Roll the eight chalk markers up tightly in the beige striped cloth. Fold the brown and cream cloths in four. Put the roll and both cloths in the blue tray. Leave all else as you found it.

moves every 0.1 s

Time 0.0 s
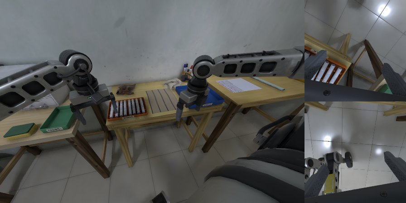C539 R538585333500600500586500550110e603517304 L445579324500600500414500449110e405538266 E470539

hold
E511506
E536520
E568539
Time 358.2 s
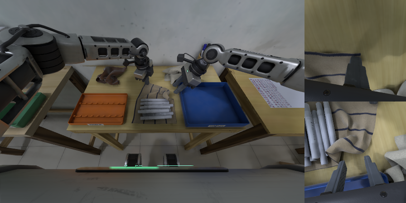C556 R528599336453588500501500600036e606541287 L492608355511599508542488590000e431533308 E500556

L497503500
L494503501
L490503502
L487503503
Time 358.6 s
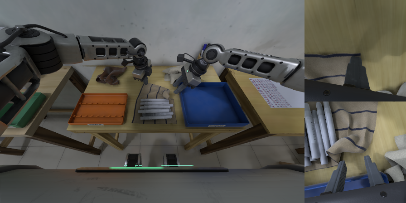C556 R528599336453588500501500600036e606541287 L490608355511599508542488590000e430533308 E500556

L486503503
L486503502
L487503502
L489503501
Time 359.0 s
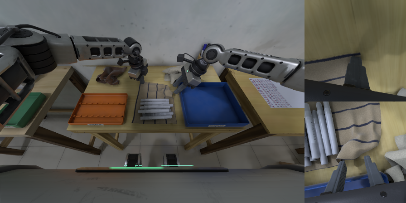C556 R528599336453588500501500600036e606541287 L485608357511599508542487590000e426533307 E500556

L490503501
L490503501
L490503501
L491503500
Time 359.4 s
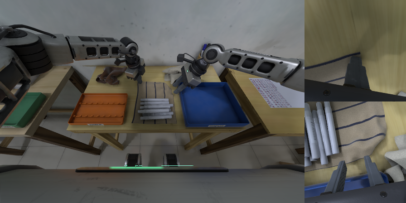C556 R528599336453588500501500600036e606541287 L481608357511599508542488590000e424532307 E500556

L491503500
L491503500
L493503500
hold
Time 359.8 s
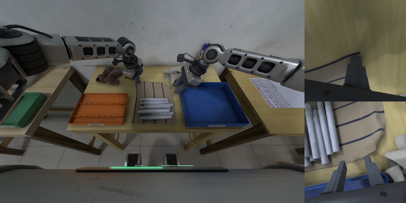C556 R528599336453588500501500600036e606541287 L479608357511599508542488590000e422532306 E500556

hold
hold
hold
hold
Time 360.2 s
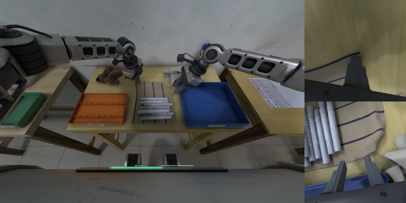C556 R528599336453588500501500600036e606541287 L479608357511599508542488590000e422532306 E500556

hold
hold
hold
hold
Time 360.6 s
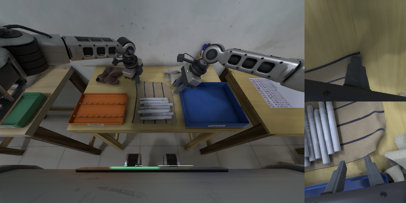C556 R528599336453588500501500600036e606541287 L479608357511599508542488590000e422532306 E500556

hold
R500500499500499499505
R502501491500499495500
R503501483500500491497
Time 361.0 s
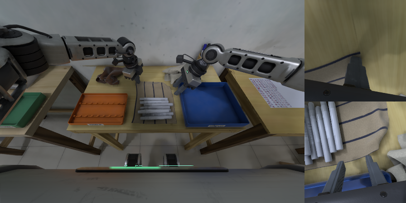C556 R528599333457590500500500600041e606541287 L479608357511599508542488590000e422532306 E500556

R503502479500501490500
R502503478500500489500e500491502
R502503479500500489500
R501503480500500489500
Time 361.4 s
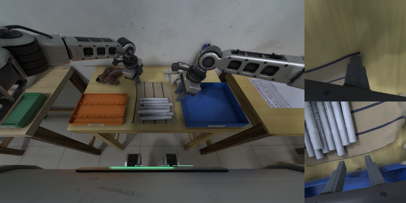C556 R529600324472596501501500600038e607538287 L479608357511599508542488590000e422533306 E500556

R500505479500500491500
R499506478500500493500
R499508479499500494500
R500509480499499494500
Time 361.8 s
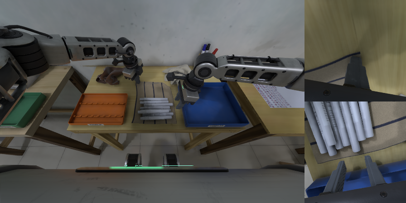C556 R529603315483598500501500600038e605538288 L479608357511599508542488590000e422533306 E500556

R500509484500500493500
R499508489500500494500
R499507494
R499507498499500499500
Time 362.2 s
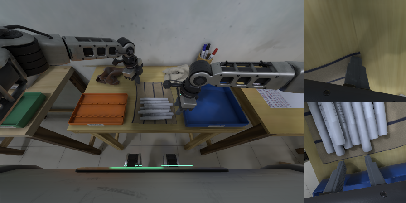C556 R529606311489599500501500600038e603539290 L479608357511599508542488590000e422532306 E500556

R499506500
R498504501
R498502500
R498501500
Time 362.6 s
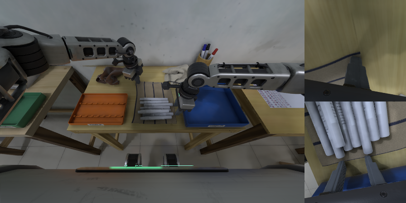C556 R528608311489599500501500600038e602540291 L479608357511599508542488590000e422532306 E500556

R497500500
R496500501
R495500501
R495500500
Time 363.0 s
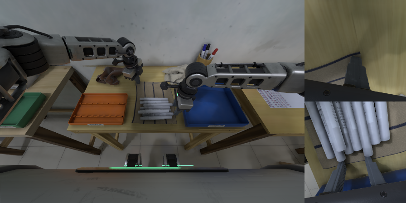C556 R527608311489599500501500600038e601540292 L479608357511599508542488590000e422532306 E500556

R494500500
R493500501
R493500501
R493500500
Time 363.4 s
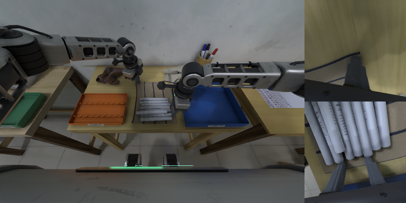C556 R524608311489599500501500600038e599541293 L479608357511599508542488590000e422532306 E500556

hold
hold
hold
hold
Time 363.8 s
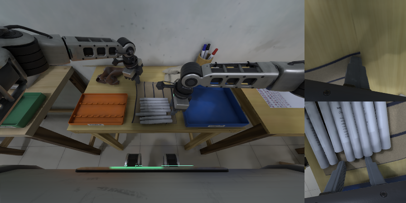C556 R523608311489599500501500600038e598541294 L479608357511599508542488590000e422532306 E500556

hold
hold
hold
hold
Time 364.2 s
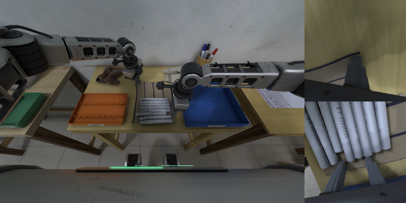C556 R523608311489599500501500600038e598541294 L479608357511599508542488590000e422532306 E500556

hold
hold
hold
hold
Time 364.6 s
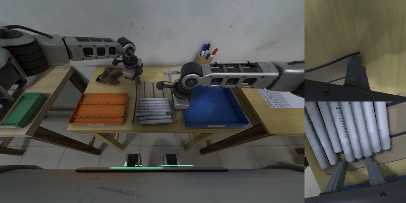C556 R523608311489599500501500600038e598541294 L479608357511599508542488590000e422532306 E500556

hold
hold
R504499500 L498497499
R509498500 L497491497
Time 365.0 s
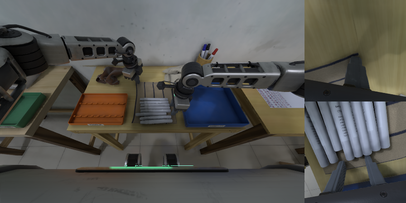C556 R524607311489599500501500600038e599541293 L478608357511599508542488590000e422532306 E500556

R509496500 L497488496
R507495500500501500500 L498490493500499500500
R504495500500505500500e502494499 L498495487499496499500
R502494500499510500500 L497498480497493499500
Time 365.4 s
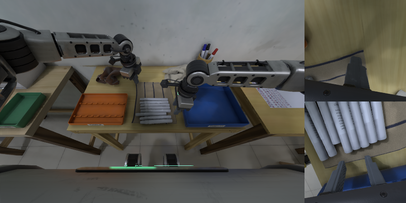C556 R527605311489599500506500600038e601539291 L477604352511599508539488592000e418530305 E500556

R500492498498513501500 L497499470496491498500
R500491497498514501500 L497499462497490498500
R500491497498514500500 L497499454497490498500
R500490497498514500500 L498500450496491498500
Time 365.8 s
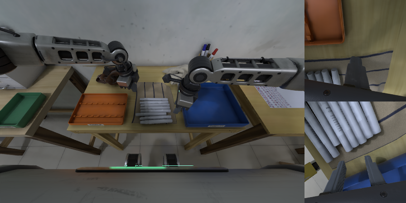C556 R527602310488599500526503596038e602538291 L476604335513599505525492597000e409528301 E500556

R500490496498513501500 L498500448496491498500e480494489
R500491496499513501500 L498500449496490498500
R500491495499514501500 L498500453496490498500
R499492495498514501500 L498500458496491498500
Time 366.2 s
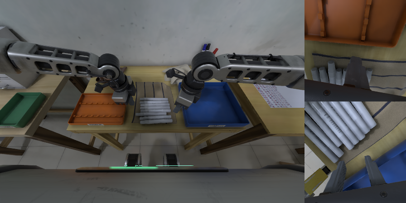C556 R527597308487599500545506589038e604537290 L475603314516599502510496599000e401526296 E500556

R500494495498513501500 L499501468496491499500
R500496494498513500500 L499501478496491499500
R500498493499515500500 L500502487e495507496
R499499492500517501500 L500503494499498499500e494513495
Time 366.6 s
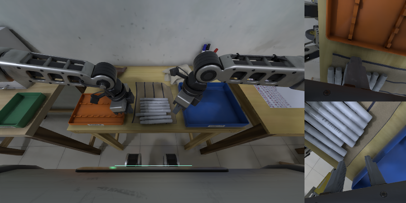C556 R527596305486599501561508579038e605537289 L475604306517598500501500600000e397529293 E500556

R499499491500517501500 L500504497e497515496
R499499490499517501500 L500506498e499515497
R499499489499518501500 L500506498e499513497
R499499488500518501500 L500506498e500510498
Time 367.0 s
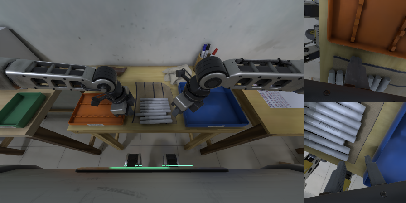C556 R526595300485599504581509558038e606538288 L475607305518598500500500600000e396535292 E500556

R499500488500517500500 L500505498e500505499
R499500490500517500500 L501503499e502505500
R499500491500515501500 L502502500e501505500
R498500492501513501500 Le501507499
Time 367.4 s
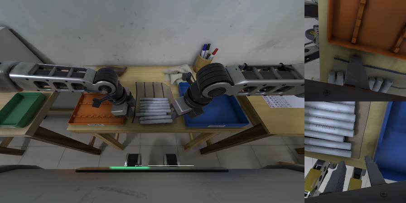C556 R526595296486599508592510537038e606539288 L475608305518598500500500600000e396537292 E500556

R498501493501512500500 L503500500
R498502492501512500500 L504500500e503509500
R498502493501512501500 L506500500e504515499
R498502494502511501500 L507500500e504516499
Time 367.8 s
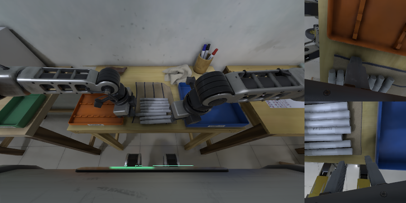C556 R525596293487598513597510520038e604541289 L477608305518598500500500600000e397542291 E500556

R497502494501511500500 L508500500e506518499
R497502494501512500500 L509500500e507519499
R497502494501512501500 L509500500e508518499
R497503495501511501500 L509500500e508515500
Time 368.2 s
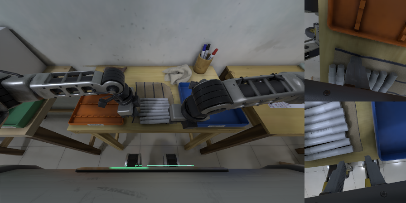C556 R524597290489598516599511503038e602544290 L481608304518598500500500600000e400549291 E500556

R498502497501507500500 L506500500e505510500
hold
hold
hold
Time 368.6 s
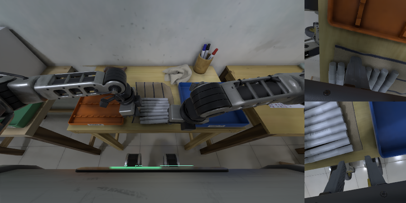C556 R523597290490598518599510499038e600545291 L482607305518598500500500600000e401551291 E500556

R490502498500500498528 L498499499500500498500
R479504495500500496500e467505522 L496498498500500496500
R475505495500500495500 L495497497500500495500
R478505496500500495500 L497497496500500495500
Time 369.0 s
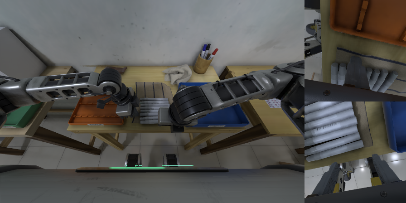C556 R517598289495598518600506499066e589547298 L481607304522597500500500600000e398551288 E500556

R481506496500500496500 L498498496500500496500
R482506498500499496500 L498499495500500495500
R484507499 L499500493500500494500
R486508500500500499500 L500501492500500492500
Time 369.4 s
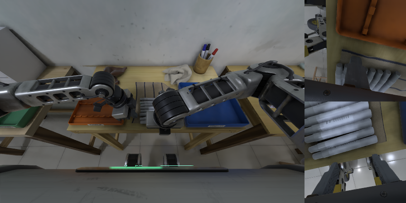C556 R508602288500598518600500500066e577550302 L480606301531595500500500600000e394551284 E500556

R488508500 L501501491500500491500
R488508500 L501501490500500491500
R491508500 L501501492500500491500
R494507500 L501501494500500492500
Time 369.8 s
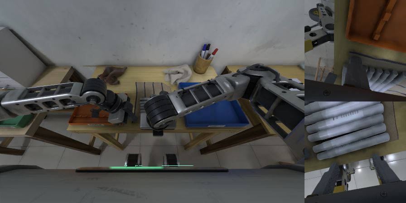C556 R504605288501598518600500499066e572553303 L480607297543590500500500600000e388552278 E500556

R497506500 L501502497
R499506501 L501503499
R500505501 L500504500
R501504501 L500504500
